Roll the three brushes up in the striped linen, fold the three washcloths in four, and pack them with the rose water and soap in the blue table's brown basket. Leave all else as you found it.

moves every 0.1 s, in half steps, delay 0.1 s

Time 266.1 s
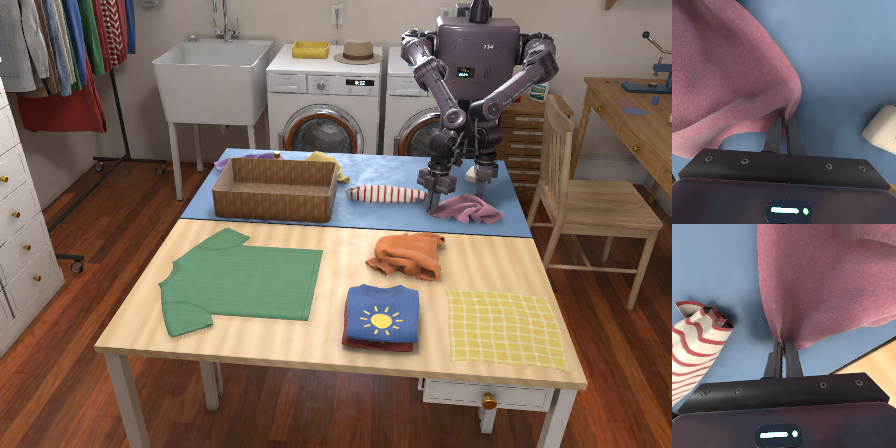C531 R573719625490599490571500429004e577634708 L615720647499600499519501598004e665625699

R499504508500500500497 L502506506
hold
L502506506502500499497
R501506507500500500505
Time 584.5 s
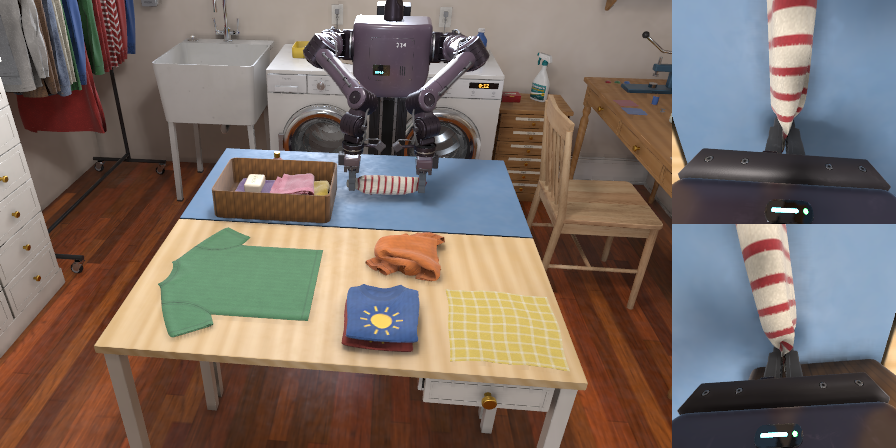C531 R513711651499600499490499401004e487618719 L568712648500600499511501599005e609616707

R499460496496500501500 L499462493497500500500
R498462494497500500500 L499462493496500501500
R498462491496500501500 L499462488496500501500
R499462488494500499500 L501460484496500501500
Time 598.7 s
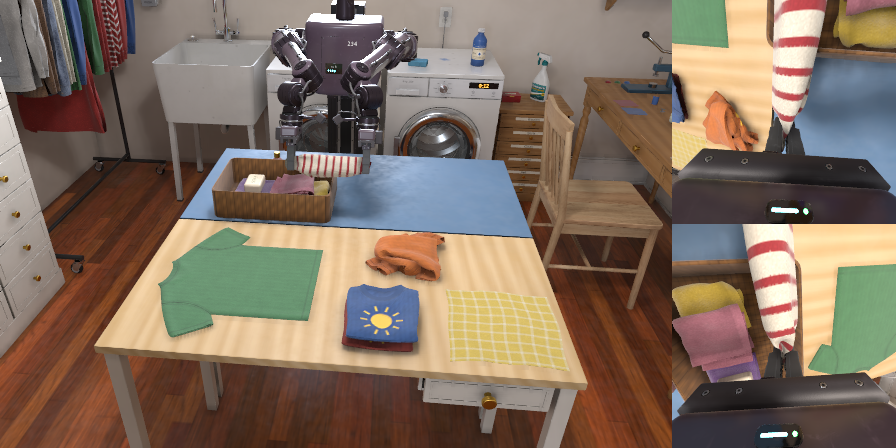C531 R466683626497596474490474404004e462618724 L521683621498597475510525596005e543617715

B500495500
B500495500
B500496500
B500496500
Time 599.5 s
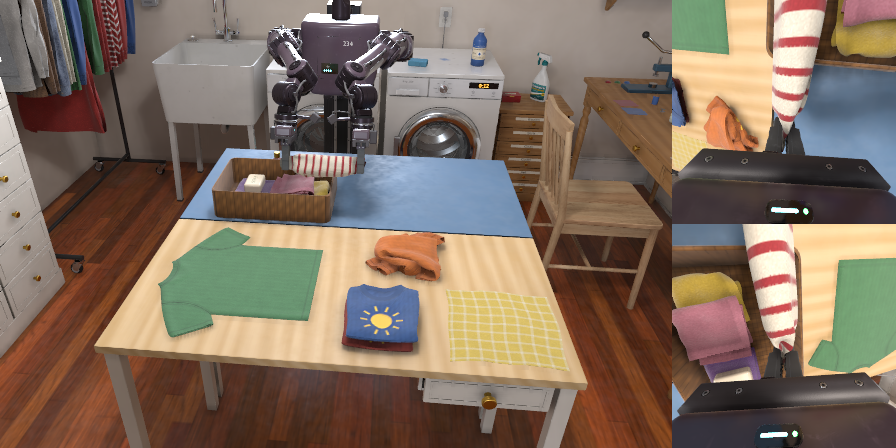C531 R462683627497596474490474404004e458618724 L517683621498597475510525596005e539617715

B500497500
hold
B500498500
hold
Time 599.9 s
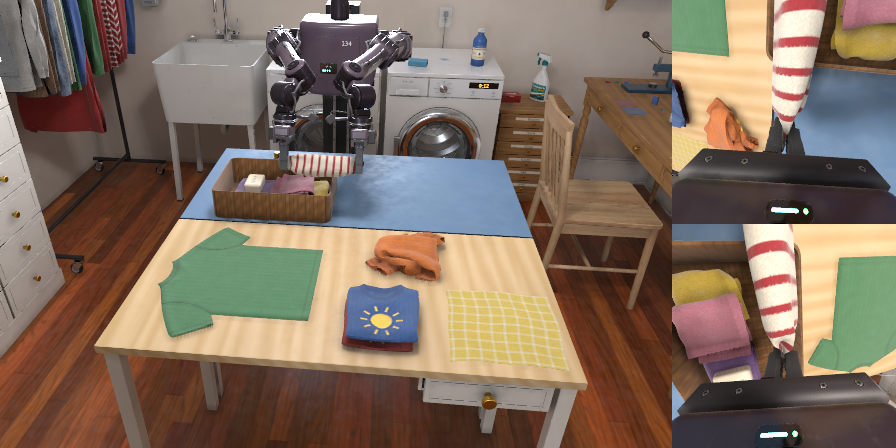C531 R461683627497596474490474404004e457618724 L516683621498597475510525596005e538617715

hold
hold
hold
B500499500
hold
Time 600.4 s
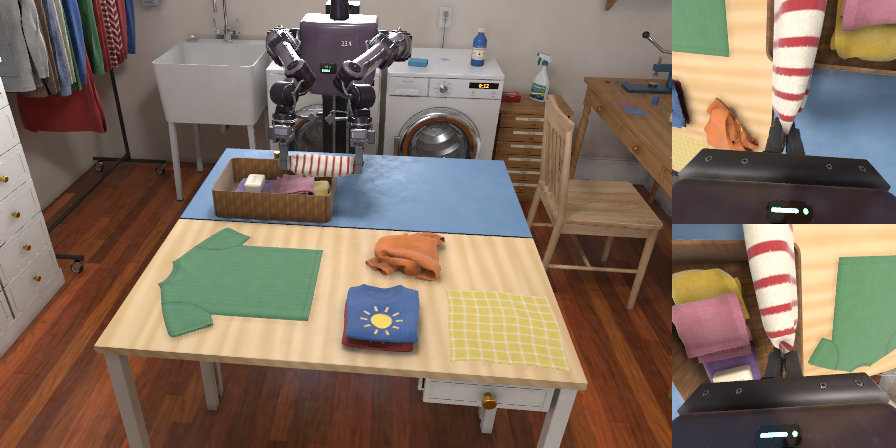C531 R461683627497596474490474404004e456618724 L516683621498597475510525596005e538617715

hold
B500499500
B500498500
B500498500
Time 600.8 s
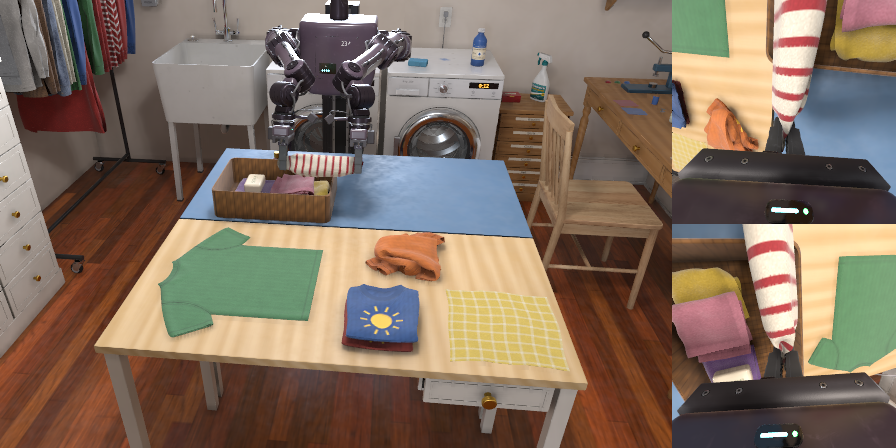C531 R460683627497596474490474404004e456618724 L515683621498597475510525596005e537617715

B500498500
B500497500
B500497500
B500497500
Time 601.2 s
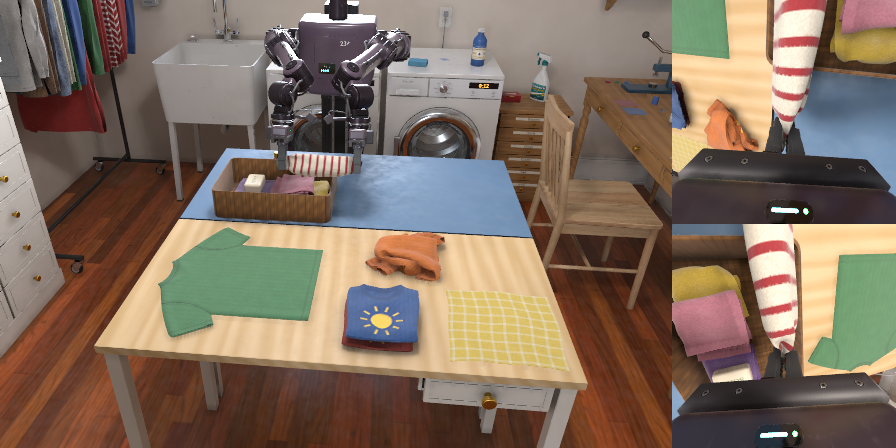C531 R459683627497596474490474404004e455618724 L515683621498597475510525596005e536617716

B499496500
B499496500
B500496500
B501496500
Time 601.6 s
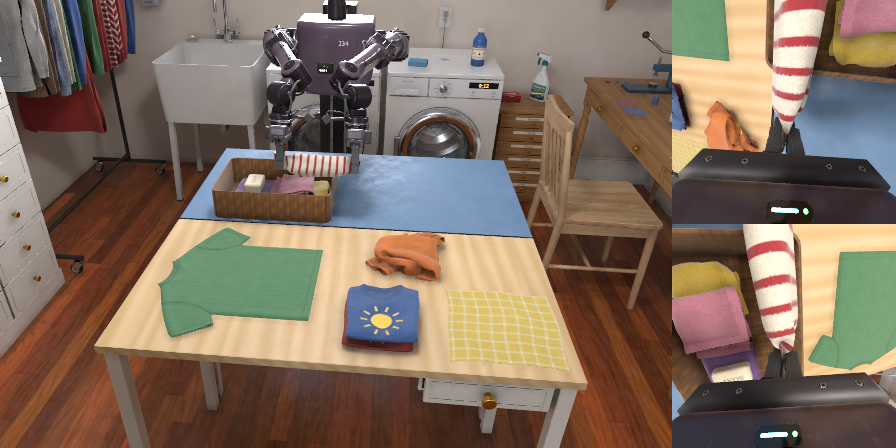C531 R458683627497596474490474404004e454618725 L513683622498597475510525596005e535617716

B500495501
B500495501
B500495500
B500495499
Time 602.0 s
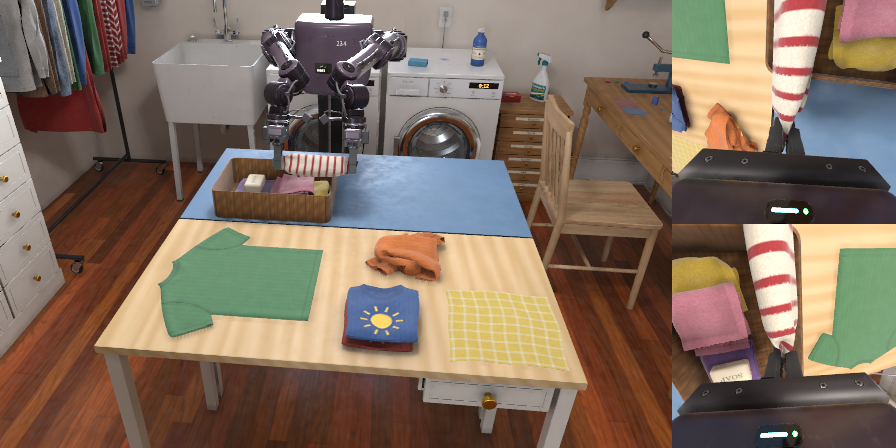C531 R456683627497596474490474404004e452618725 L511684622498597475510525596005e533617716

B500495500
B500495500
B500495500
B500494500
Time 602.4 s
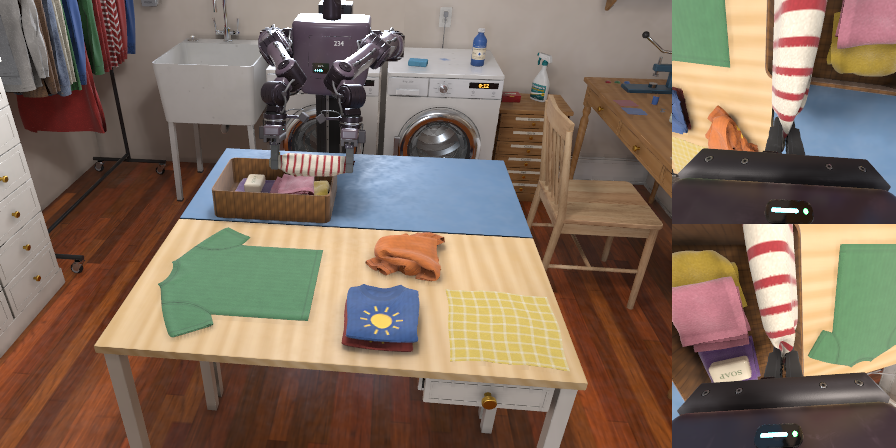C531 R454683628497596474490474404004e449618725 L509683622498597475510525596005e531617716

B500494500
B500495500
B500495500
B500495501
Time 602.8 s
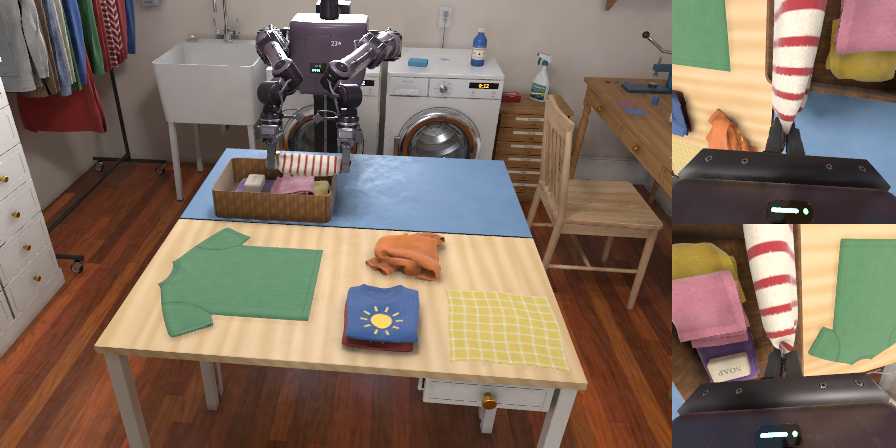C531 R451683628497596474490474404004e447618725 L506683622498597475510525596005e528617717

B500495501
B500495500
B500495499
B500495500
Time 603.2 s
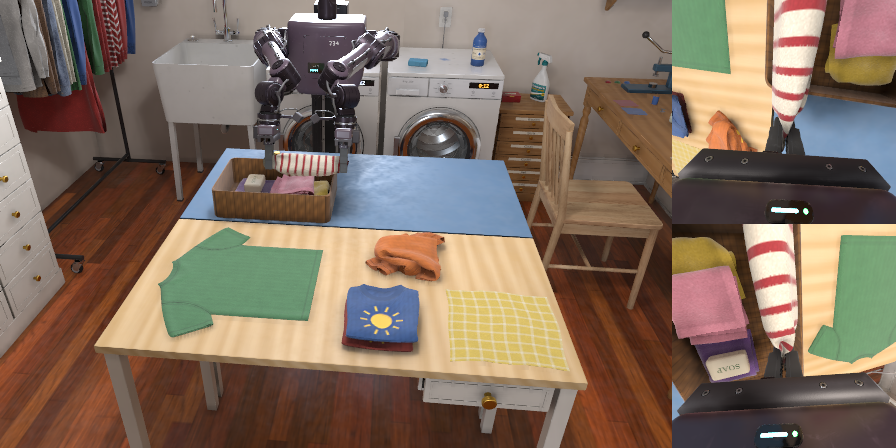C531 R449683628497596474490474404004e445618725 L504683622498597475510525596005e526617717

B500495500
B500496500
B500496500
B500496500
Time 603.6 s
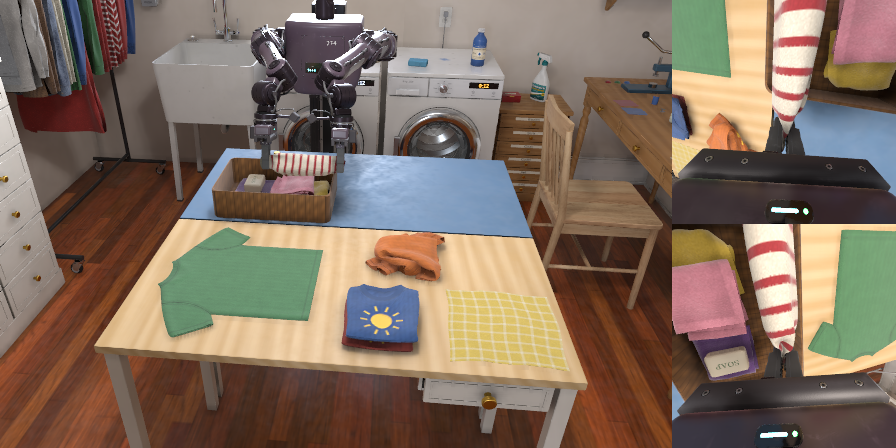C531 R447683628497596474490474404004e443618726 L502683623498597475510525596005e524617717

B500496500
B500497500
B500497500
B500498500
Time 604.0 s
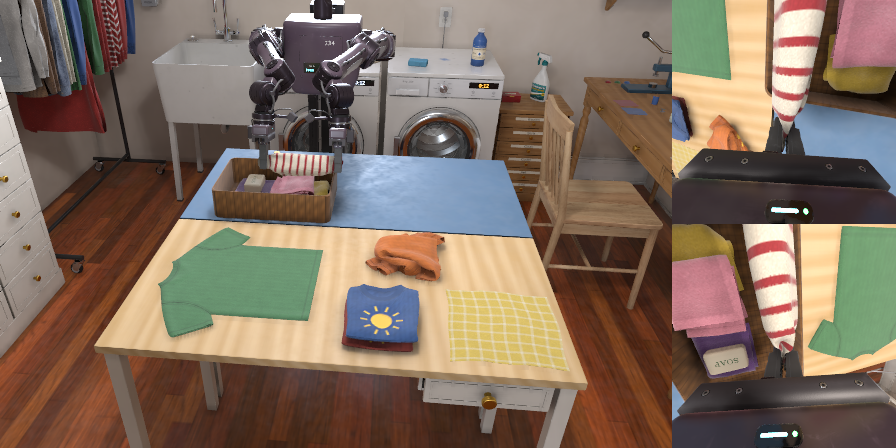C531 R445683628497596474490474404004e441618726 L501683623498597475510525596005e522617717

B500498500
B500498500
hold
B500499500
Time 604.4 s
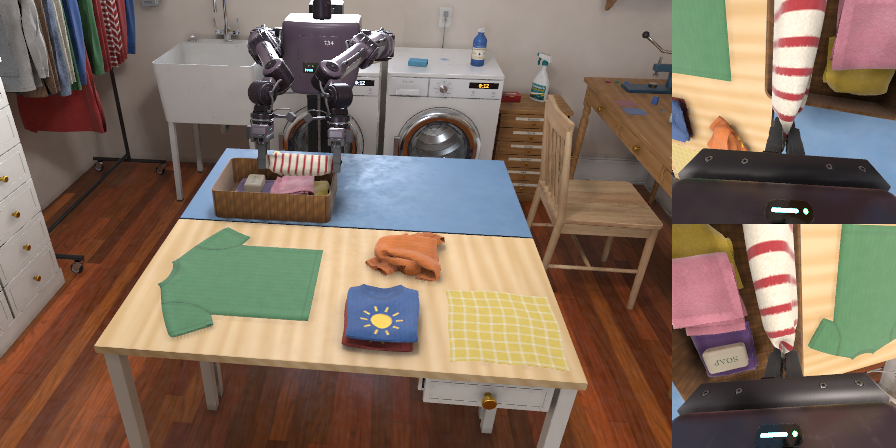C531 R445683628497596474490474404004e440618726 L500683623498597475510525596005e521617717

hold
hold
hold
B500499500
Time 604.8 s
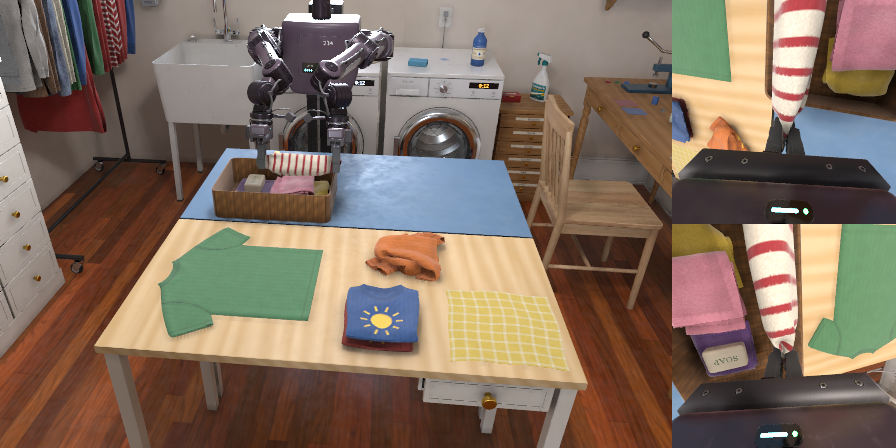C531 R444683629497596474490474404004e440618726 L499683623498597475510525596005e521617717

hold
B500498501
B500498500
B500497500
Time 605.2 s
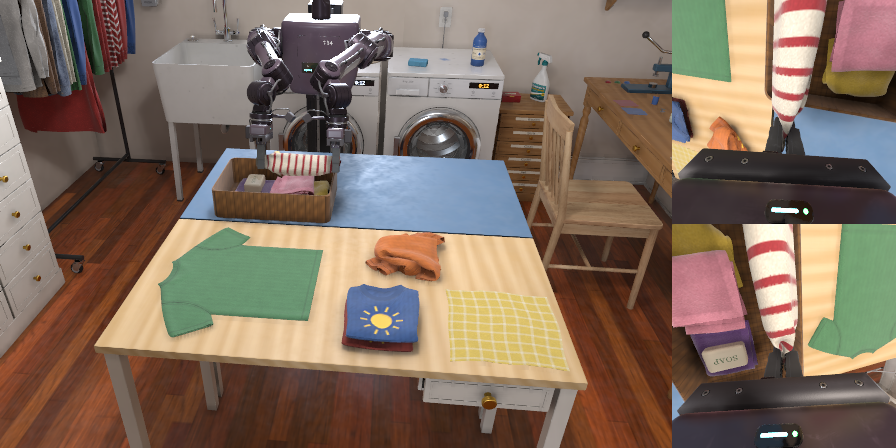C531 R444683629497596474490474404004e440618726 L499683623498597475510525596005e521617717

B500497500
B500496500
B500496500
B500496500
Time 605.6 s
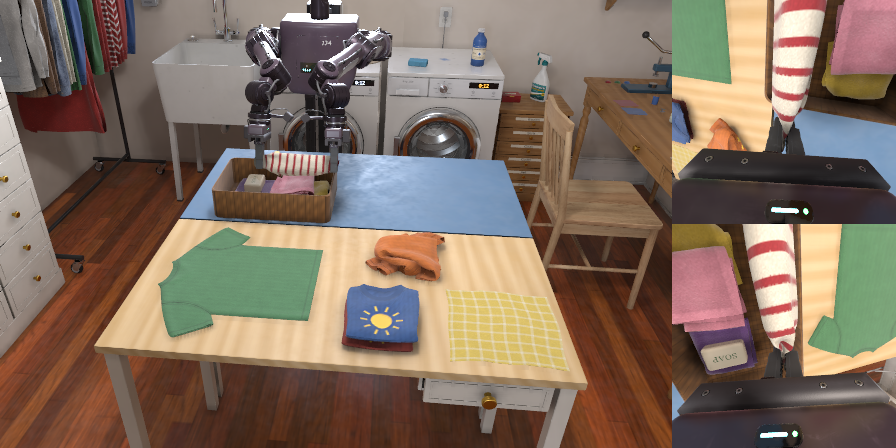C531 R442683629497596474490474404004e438618726 L497683623498597475510525596005e519617718

B500495500
B500495500
B500495500
B500495500
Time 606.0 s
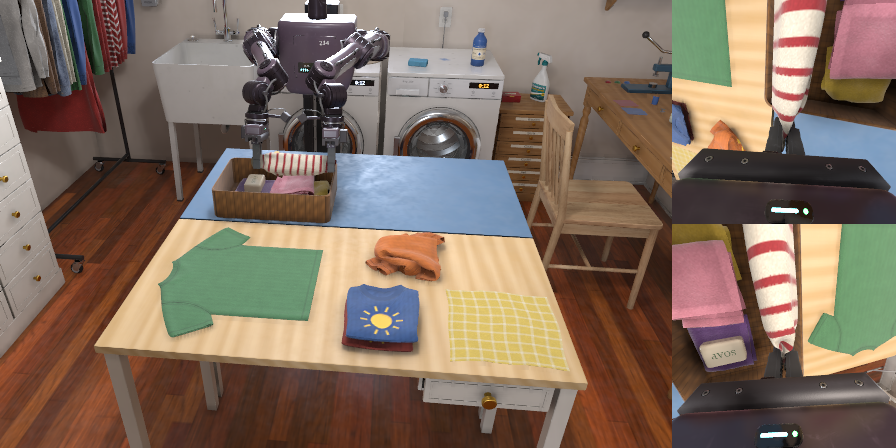C531 R440683629497596474490474404004e436618726 L495683623498597475510525596005e517617718

B500495500
B500495500
B500495500
B500494501
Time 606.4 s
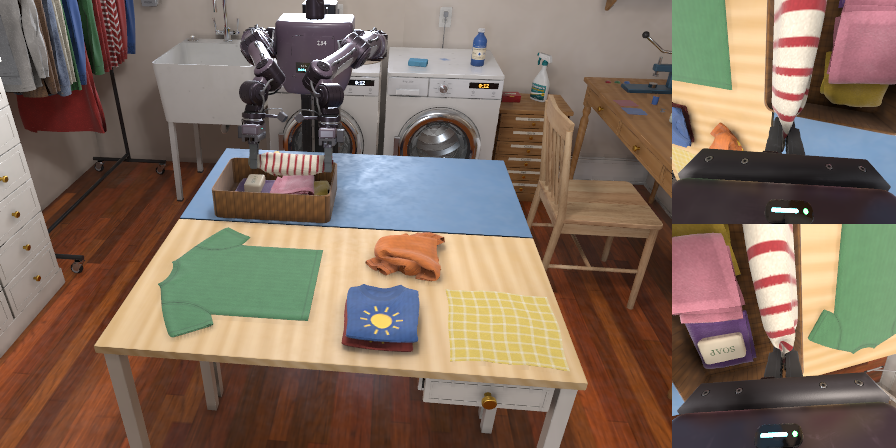C531 R438683629497596474490474404004e434618726 L493683624498597475510525596005e515617718

B500495500
B500495500
B500496500
B500496500
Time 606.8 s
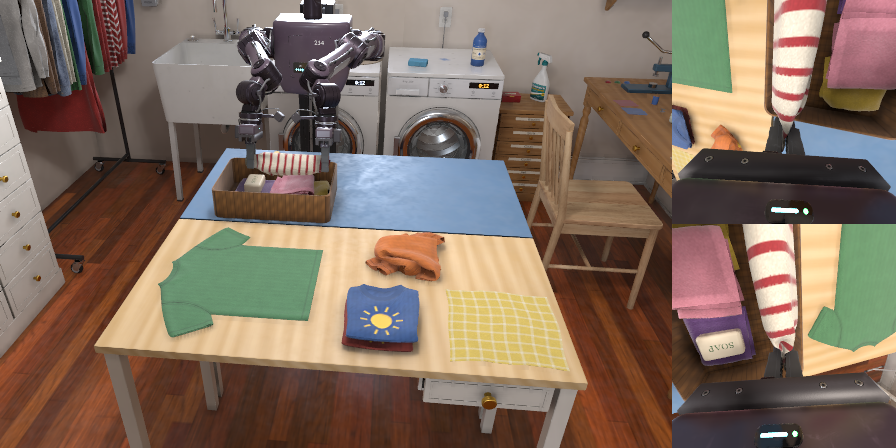C531 R436683629497596474490474404004e432618727 L491683624498597475510525596005e513617718

B500496500
B500496500
B500497500
B500498500
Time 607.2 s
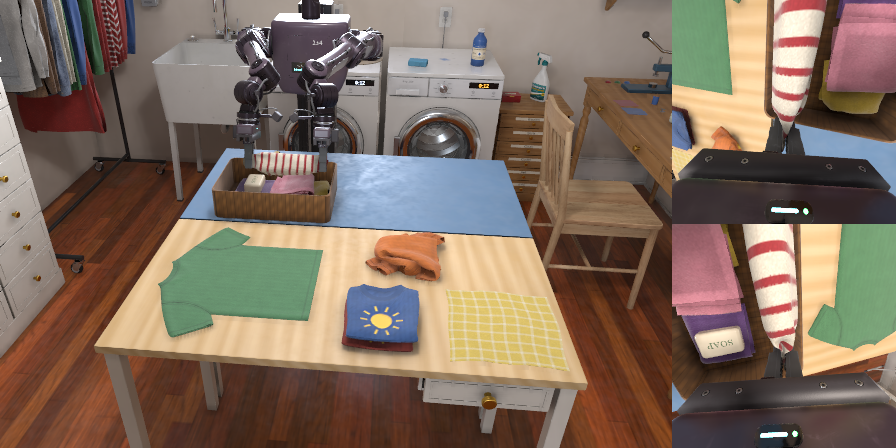C531 R434683629497596474490474404004e430618727 L490683624498597475510525596005e511617718

B500498500
hold
B500499500
hold
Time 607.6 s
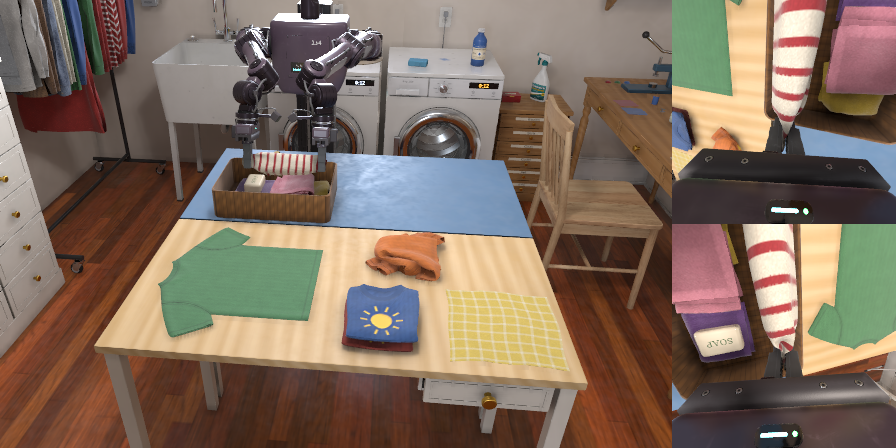C531 R434683630497596474490474404004e429618727 L489683624498597475510525596005e510617718

hold
hold
R497508510 L500508510
R494518512497500500500 L499518511497500500500
R493524513 L497524510496500501500
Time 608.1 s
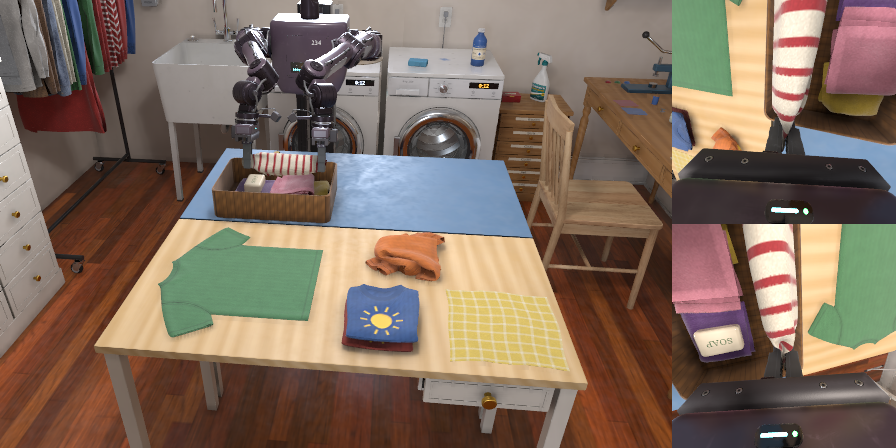C531 R433683630497596474490473404004e429618727 L489683624498597475510525596005e510617718

R494524512 L497524510
R494526512497500500500 L499524511498502501500
R496526511 L499524511496502501500
R496524511 L499526511
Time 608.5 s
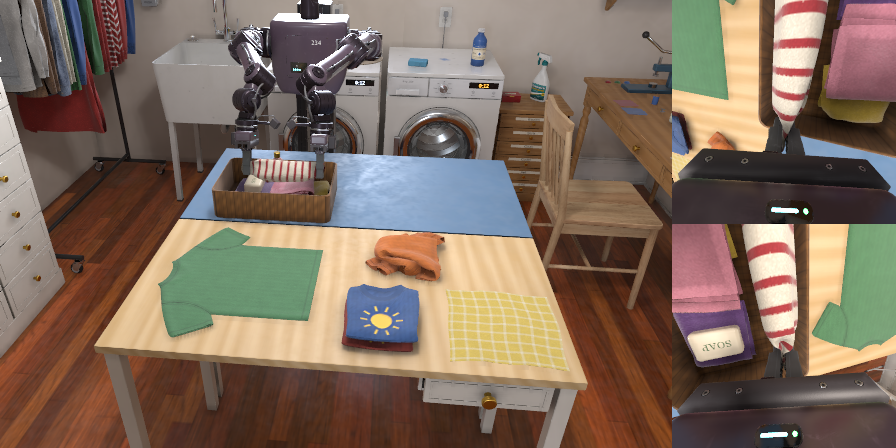C531 R432690631497596472490472404004e423618726 L487690625497596473510527596005e514618717

R497528512497500500500 L501528512
R499530511 L501530512498500501500
R499532511497500500500 L500530510496500501500
R500532510 L503532510
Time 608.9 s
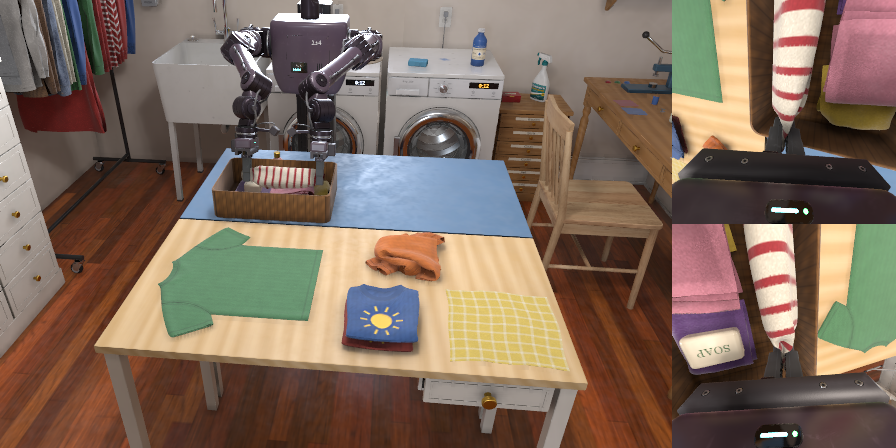C531 R432696631497596471490470405004e418619726 L487696626497596471510529595005e518619716

R499532511497500500500 L503532510498500501500
R500532510 L502532509498500501500
R499530508497502500500 L503530508497500500500
R501530507 L503530508497500500500
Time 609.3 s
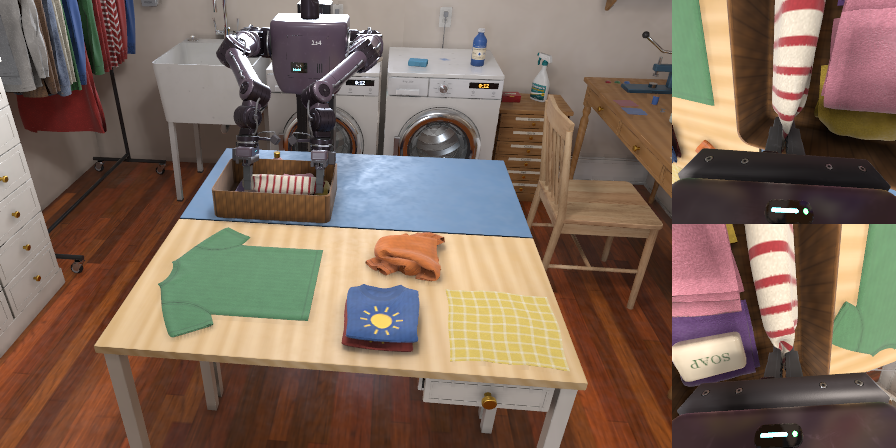C531 R432704632497595469490469405004e414621726 L487704627496595469510531595005e522621715

R499530506498500501500 L502530506
R498528504 L501528504
R498526501 L500528503
R498524501 L500524500
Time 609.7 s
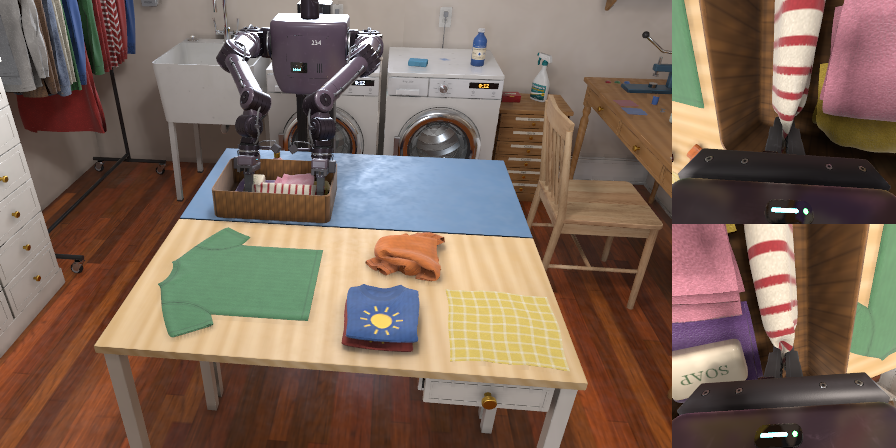C531 R432711633497595468490468406004e414625726 L487711627497595469510532594005e522625715

R500522500 L502522499
R498520494 L501520494
R498516494 L498516494
R499508498 L499506498
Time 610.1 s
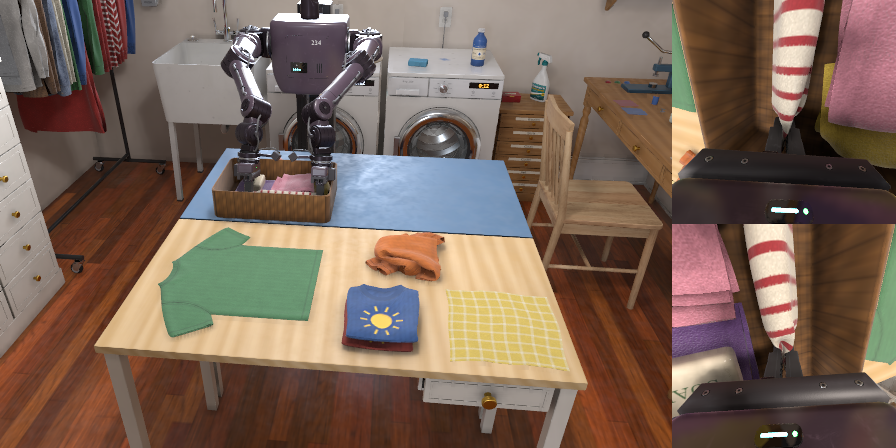C531 R432716631497595468490468406004e418631725 L487716625497595469510531594005e518630715

hold
L503498508
hold
hold
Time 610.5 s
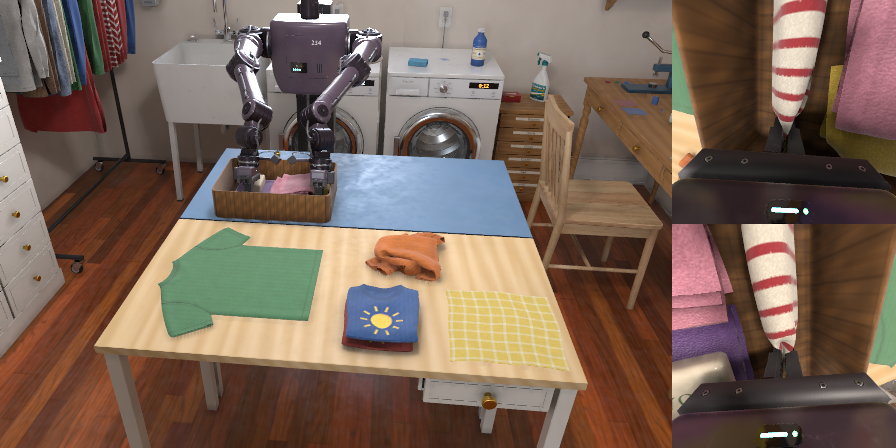C531 R432718630497595468490468406004e421633725 L486717624497595468510532594005e515633716

hold
hold
hold
R500496510
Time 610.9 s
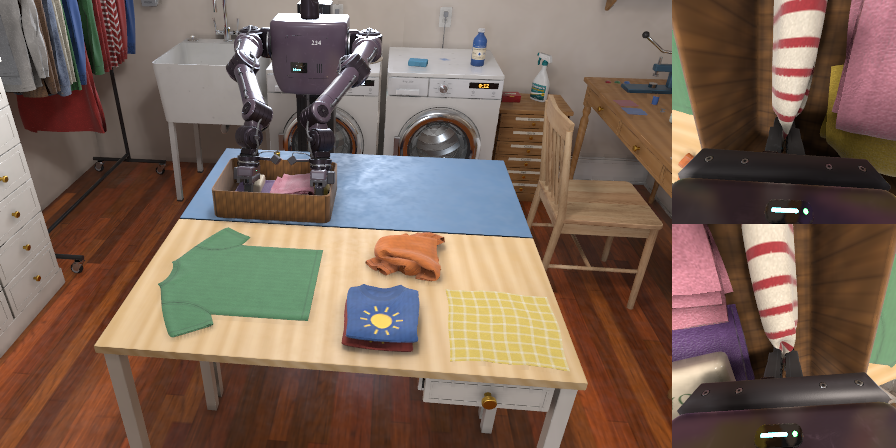C531 R432718630497595468490468406004e421633725 L486718624497595468510532594005e515633716

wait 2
R499498508
hold
R499498508500500500511 L503498508500500500511
hold
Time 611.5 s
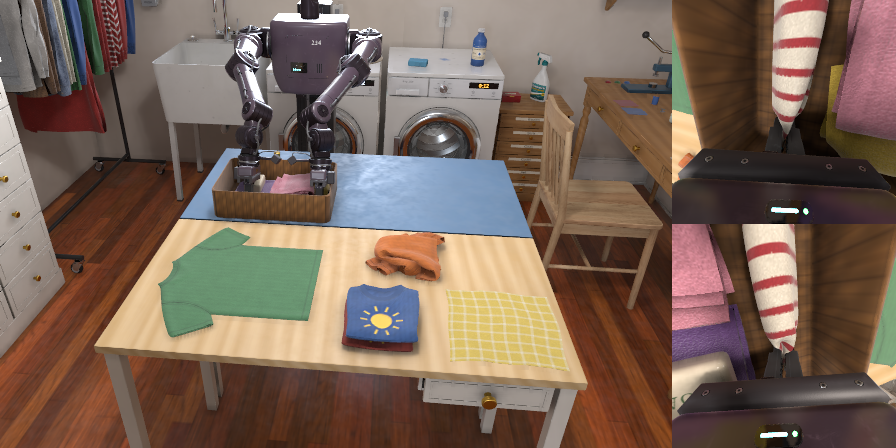C531 R432717630497595468490468406004e421633725 L486718624497595468510532594005e515633716

hold
hold
R499498508500500500516 L502496509498500501515
R499496508 L502494509
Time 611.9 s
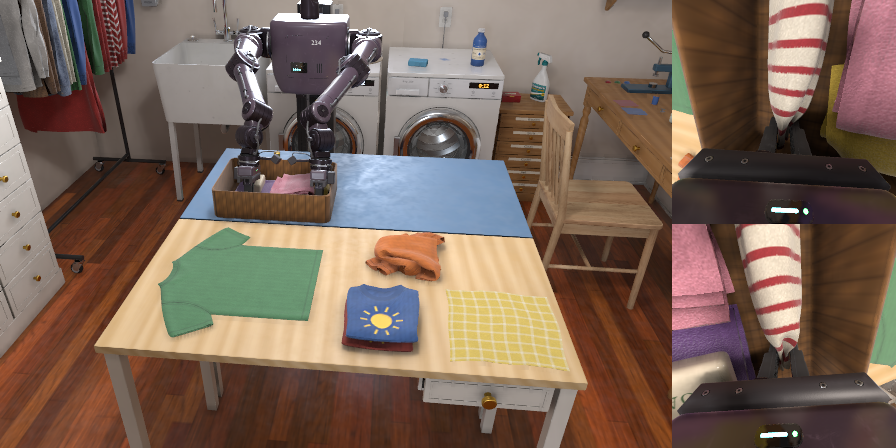C531 R432717630497595468490468406015e421633725 L486718624497595469510532594016e514633716

R500496510500500500517 L505496509500500500517
R499492508 L503492508
R499492508500500500504 L502492509500500500504
R498490507 L501490507
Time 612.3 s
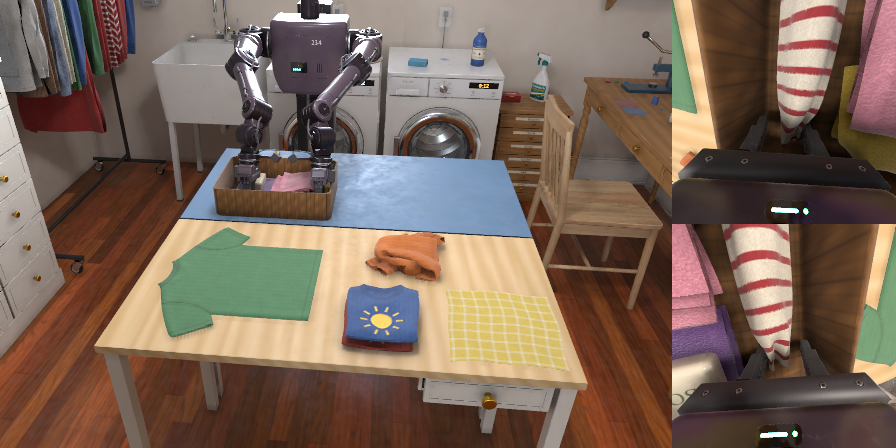C531 R432716630497595468490468406046e420632725 L487716624496595468510532594046e516632716

R499490508 L502488509
R497492510
hold
R499498508 L502498506
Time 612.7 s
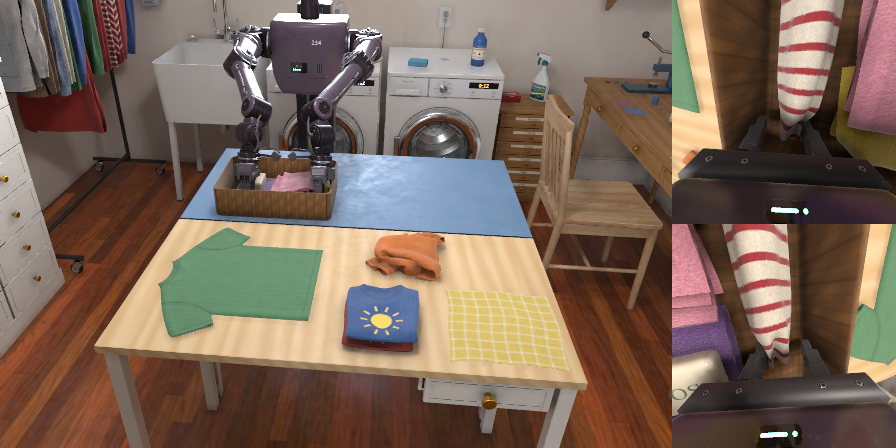C531 R432715630497595468490468406049e419630725 L486715624496595468510532594048e518630715

R501498507
hold
hold
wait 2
L503498508
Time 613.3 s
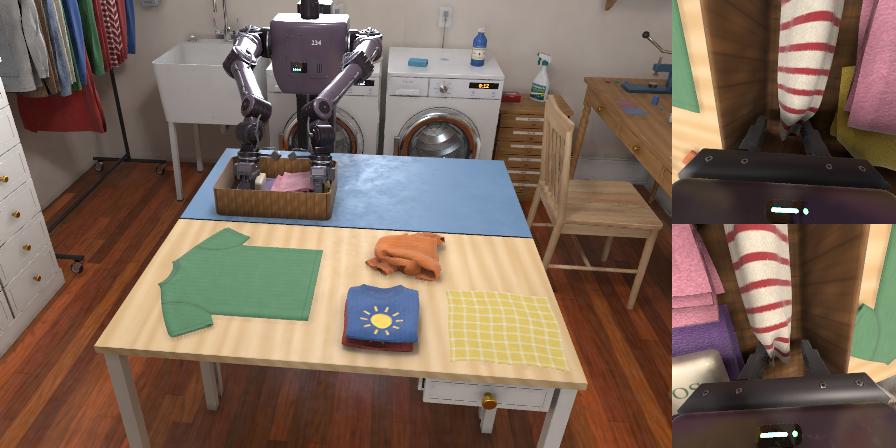C531 R432715631497595468490468406049e419630725 L486715624496595468510532594048e518630716

L506498511
hold
hold
hold
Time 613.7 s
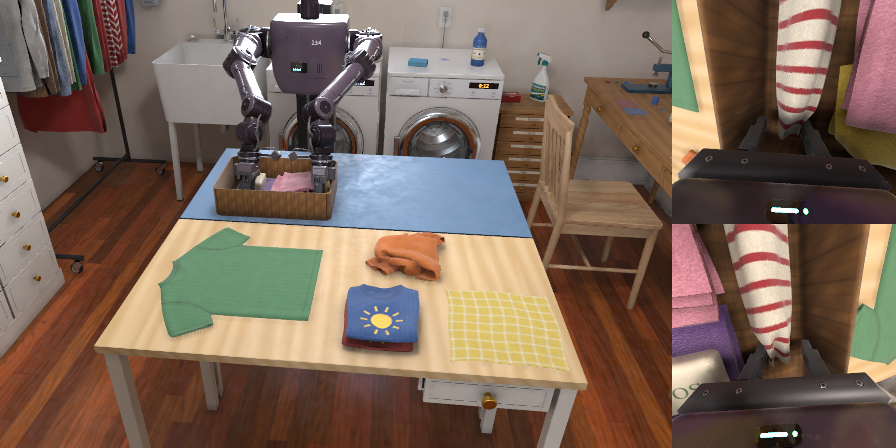C531 R432715631497595468490468406049e419630725 L487715625496595468510532594048e519629715

R499478511 L502476509502500499500
R499456516 L501456514
R497444520502500499500 L499444518502500499500
R497446522504500499497 L500446520503500498497
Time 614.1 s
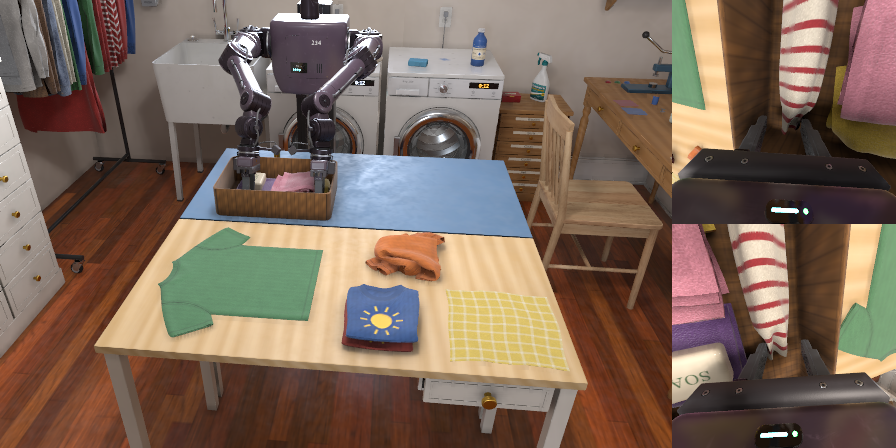C531 R432709632497595468490468406049e416626726 L487709626497595469510531594048e520626715

R496444524507500499500 L499444521508508497497
R494442525510500500495 L497442525509514495500
R492446526512502499500 L495446526509520493500
R492456526510500500500 L494458528509524493495
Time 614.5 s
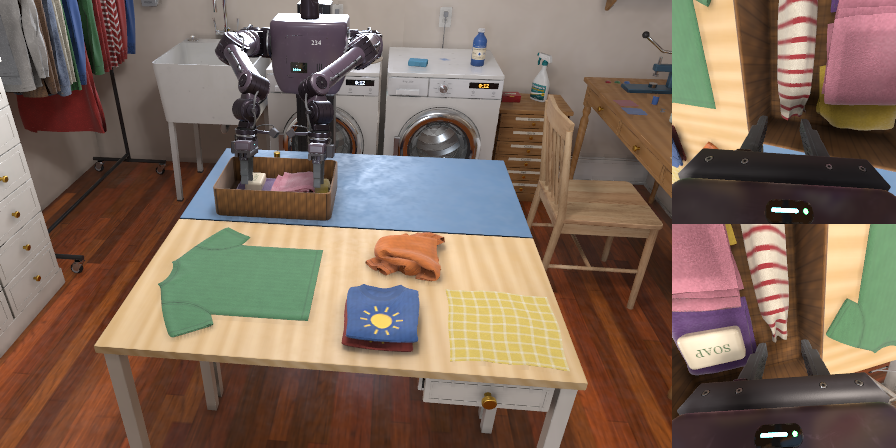C531 R431697636497597474490474404049e413618727 L486696630498596474518526595045e520618716

R493470523507500499500 L494472525508524494500
R493482521506500498500 L494484522505524494496
R493488518505500496500 L492490519505526494500
R492488519505500496494 L491492517505528494495
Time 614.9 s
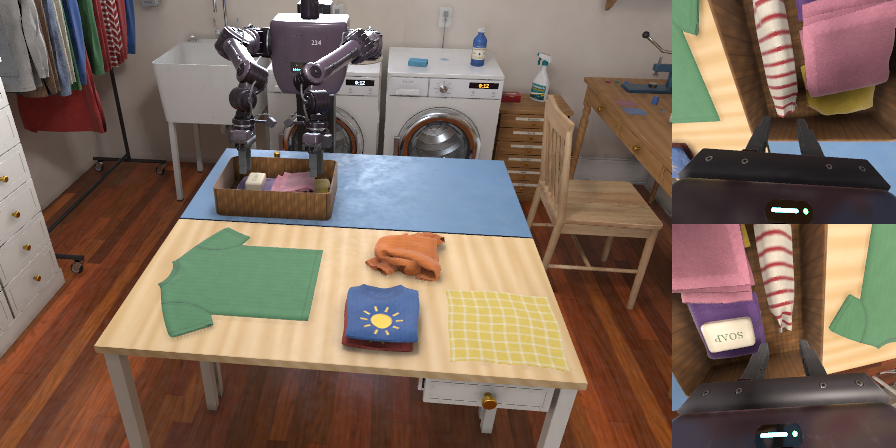C531 R429691639499598479490479403044e413614727 L484691634498598479537520591037e518614717

R492488519503500498500 L489490519502530493500
R493490518503500498494 L488492520502532493495
R494490515502500496500 L489494516504534495500
R494492515502500496494 L488494514504534495495
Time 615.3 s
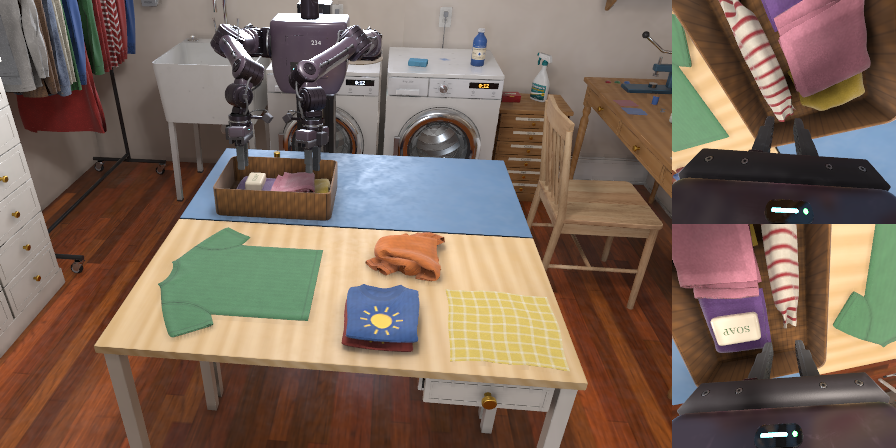C531 R428688642501598482489482402032e410612728 L481689636499598482559515580027e515611718

R494494515504500495500 L488494514502534493500
R494494515504498495494 L487496515502534493495
R495494516502498496500 L487496515502534496500
R496494518504500495495 L487498515502534496497
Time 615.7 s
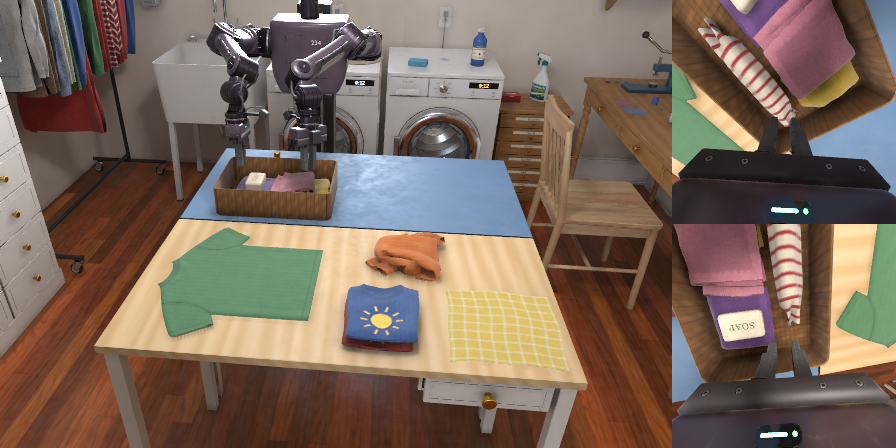C531 R427687644504599484489484402020e406611729 L478689638499599484576511564017e512610720

R496494518504500495500 L491498515502532496500e481512502
R497496515504500495496e494496502 L488500514502532496496e481518502
R495496516504500495500 L488502514502530496500e483514501
R498496517504500495500 L489502516502530496500
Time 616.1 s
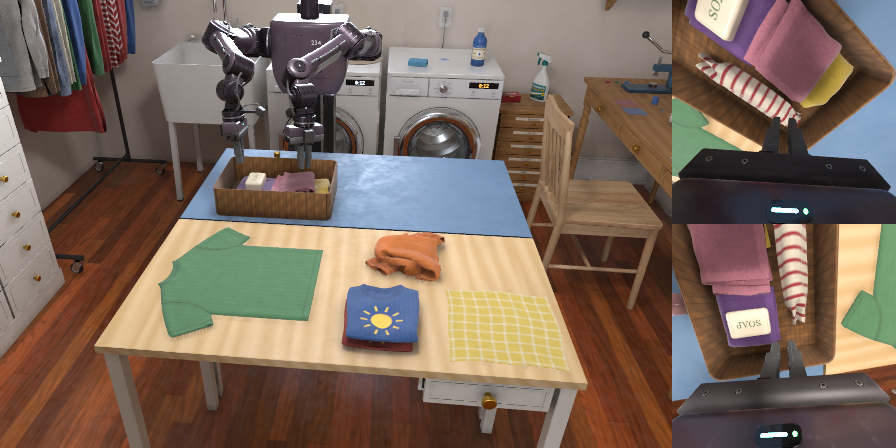C531 R426686647508599486489487402011e402610730 L475688640499599486590507543010e510610720

R498498517504500495500 L491504515502530496500
R499498518504498495497 L490504513502528496497
R498496517504498495500 L490506513503526498500
R498496517502500493500 L490506513502526499500e483520501
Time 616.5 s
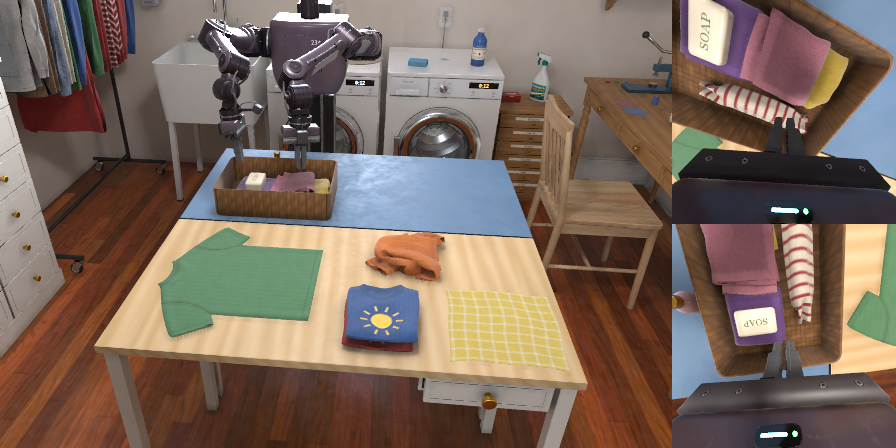C531 R425686649512599488489490401005e399609731 L472689642499599488598503522005e508609721

R499496518502500493500 L493506513500528497500
R498498517505500494497 L493508513502526496497
R499498516505500494500 L491508512503526498500
R501498514504500495500 L491508512502524499500
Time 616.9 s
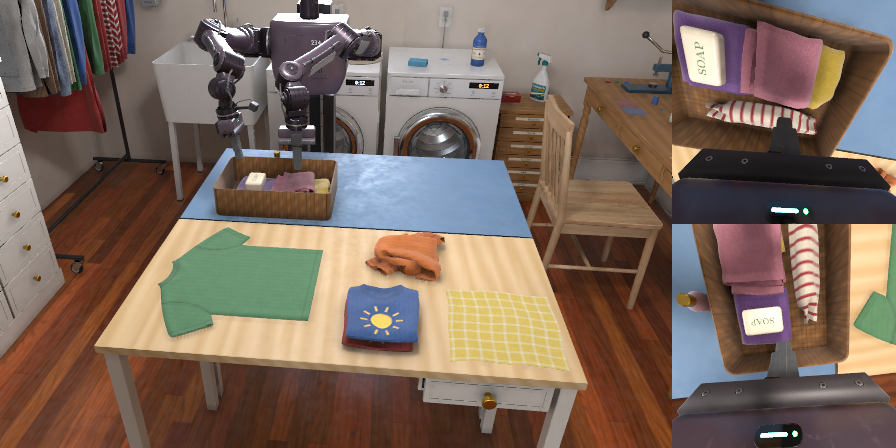C531 R424685653518598492489494401000e395609733 L469691645499600490600500499000e507610721

R501498512 L497504510502514499500
hold
hold
hold
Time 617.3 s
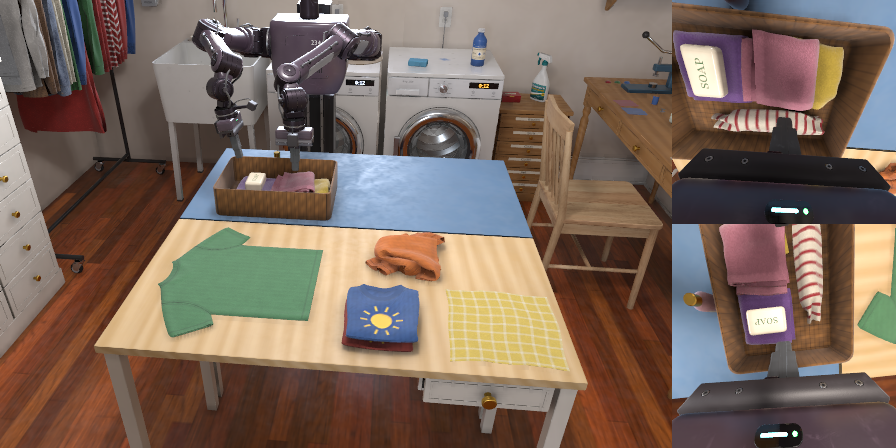C531 R424685654520598493488495401000e394609733 L468692645499600491599500490000e505611722

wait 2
R502498503 L505500504
R504500499
L504500502
hold
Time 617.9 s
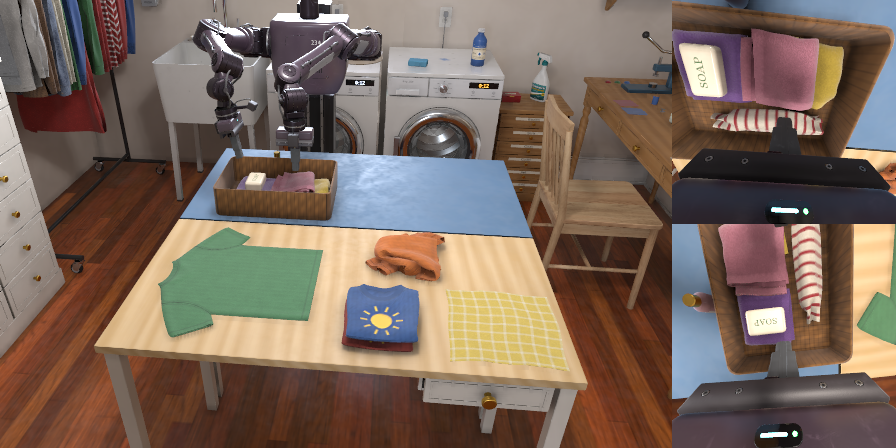C531 R424686653520598493489495401000e395609733 L468692645499600491599500490000e505611722

L504498505
hold
L503506508
L505532514
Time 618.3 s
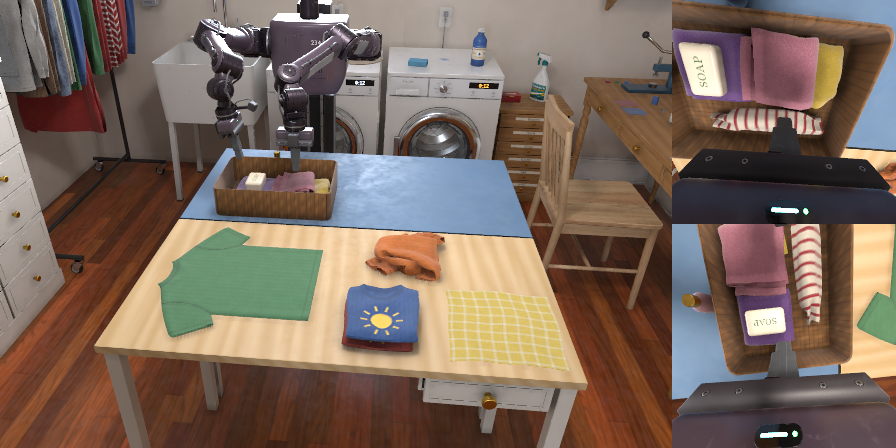C531 R424686653520598493489495401000e395609733 L468692645499600491599500490000e505611722

L507554519503500500500e503538490
L506562521506502501500e495552491
L505554519e494552495
L505530514502500499500e492534496
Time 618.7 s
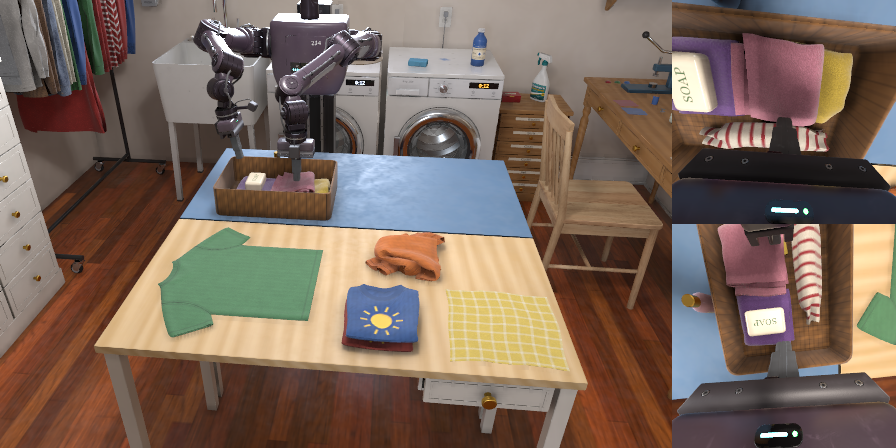C531 R424686653520598493488495401000e395610733 L468704648499600494599500489000e506616720

R502498506
hold
hold
hold
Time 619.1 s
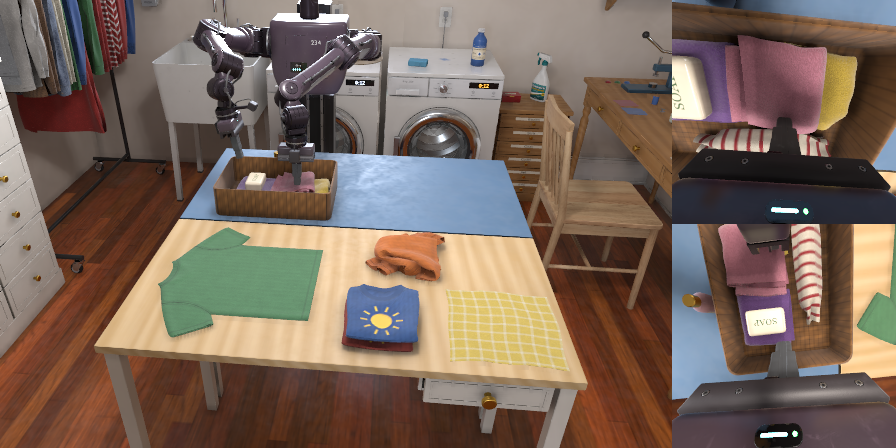C531 R424685653520598493488495401000e395609733 L469706649500600494599500489000e506619719

hold
L502502506
L502506506
L504506505
L504506505
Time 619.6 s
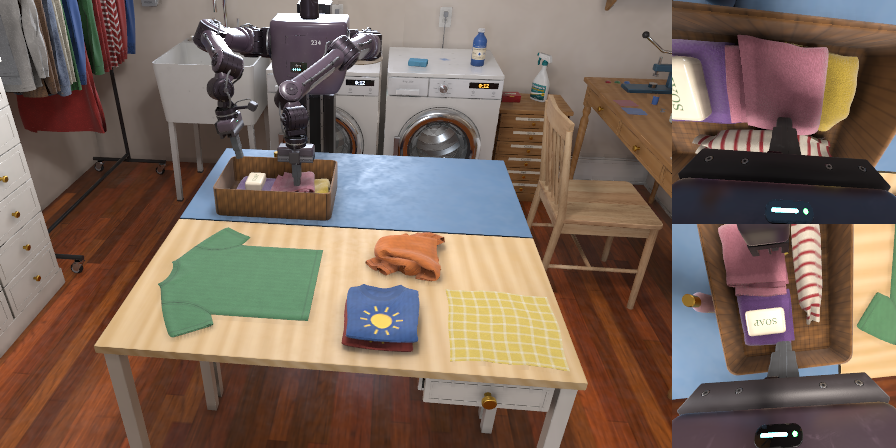C531 R424686653520598493489495401000e395609733 L468707649500600494599500489000e506620719

L504506505
L504506505
L504506505
L504506505
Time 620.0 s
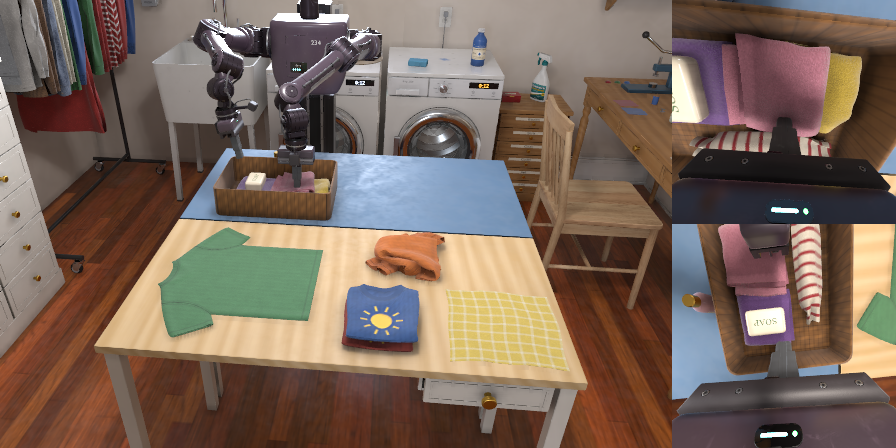C531 R424686653520598493489495401000e395609733 L468709649500600494599500489000e506621719

L504506505
L502506506
L502506506
L504506505501500502500
